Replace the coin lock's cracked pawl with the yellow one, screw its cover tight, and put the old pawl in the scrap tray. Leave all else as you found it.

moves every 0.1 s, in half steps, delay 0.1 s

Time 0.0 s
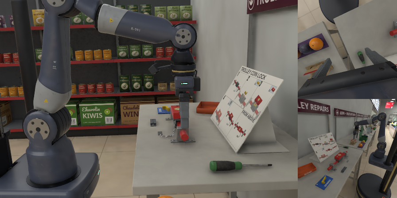C514 R521563436499600499507501600110e442475446

hold
B500503501
B501512502
B502524504
R500500504 B503535507
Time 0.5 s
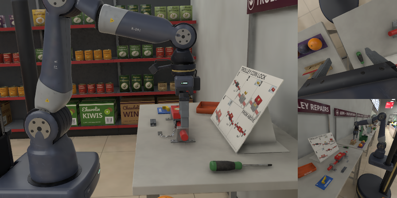C514 R522562442500600500507500600110e443475451

B503545509
B504553510
B504559511
B504561512
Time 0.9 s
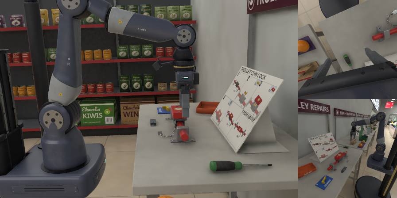C514 R526563468499600500504501600110e446475475

B505563513
B505563513
B504560512
B504553510
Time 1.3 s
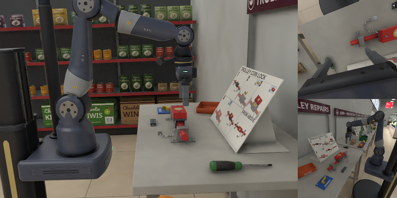C514 R529563501499600499500501600110e449475504

B503546509
B503538507
B502526505
B501514503
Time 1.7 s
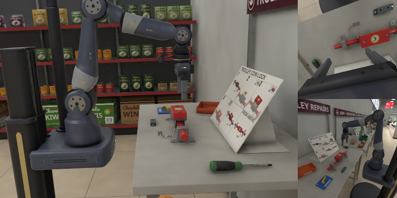C514 R530563520499600499498501600110e450475521

hold
hold
hold
hold
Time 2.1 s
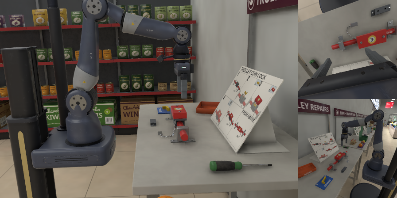C514 R530563521499600499497501600110e450475522

hold
hold
R498504504500520500460
R498508510500542500460
R498514516500566500460
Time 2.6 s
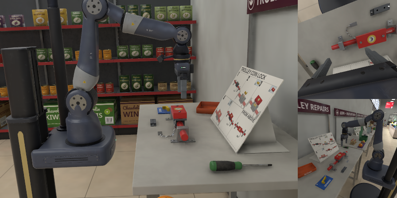C514 R530563522499600499508501600105e450475523

R498518520500586500460
R496520522500594500460
R496520522502596500460
R498518522502598498460
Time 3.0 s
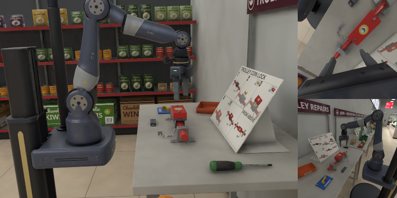C514 R529567526499600499566501575069e452475524

R498518522500596500460
R497520524500598500464
R496520522500596500500
R496520522500598500500
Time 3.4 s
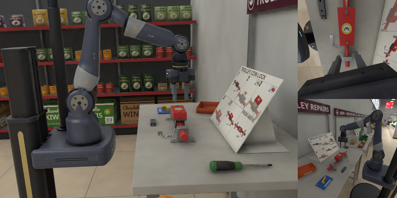C514 R529572532499600499599501510033e454476525

R498520522502596500500
R498524522502590500500
R498528518500576500500
R498530510500550500500
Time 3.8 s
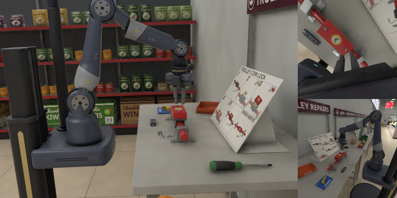C514 R529577537499600500583501444019e456477527

R498528504500522498500
R498518500
hold
R500500498500500500500
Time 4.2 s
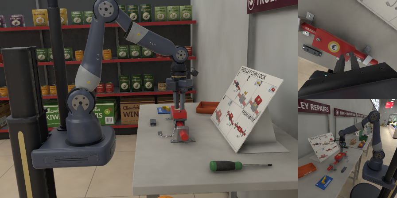C514 R529582538500600500573500431019e458477527

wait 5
R498498498
hold
R498498498
hold
hold
R498504498
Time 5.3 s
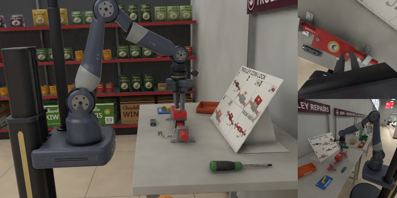C514 R529582537500600500573500431019e458477527

R498510498
R500514498
R500512498
R498506498
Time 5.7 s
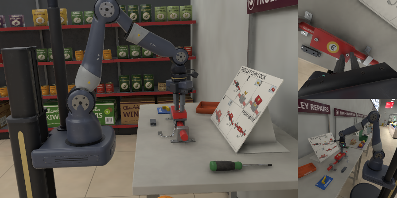C514 R529584537500600500573500431019e459478527

hold
hold
hold
R500500500500500500481
hold
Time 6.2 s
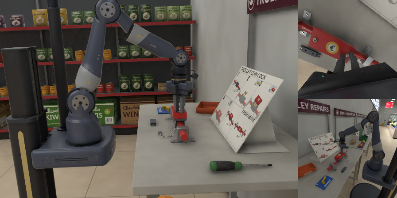C514 R529585537500600500573500431019e460478527

hold
hold
R498498498500474500500
R498498498500426500500
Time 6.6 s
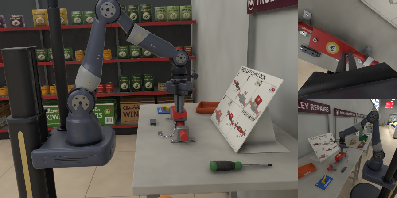C514 R529585537500600500575500433009e460478527

R498498498500394500500
R498498498500382500500
R498498498500382500500
R498498498500384500500
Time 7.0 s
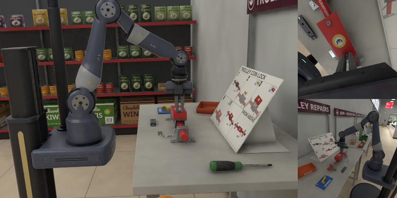C514 R529585537500600500600500506009e460478527

R498498498500382500500
R496498498500384500500
R496498498500380500500
R496498498500380500500
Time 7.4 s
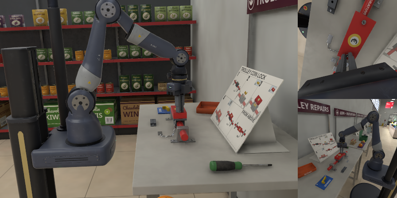C514 R529585537500600500559500581009e460478527

R496498498500382500500
R496498498498382500500
R496498496498380500500
R496498496500384500500
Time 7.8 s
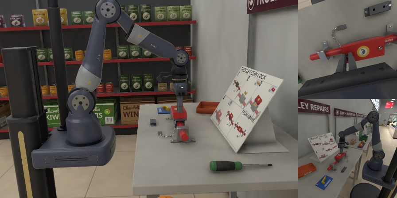C514 R529585538500600500472500596009e460478527

R496498496500384500500
R496498496498382500500
R496498496498380500500
R496498496498382498500
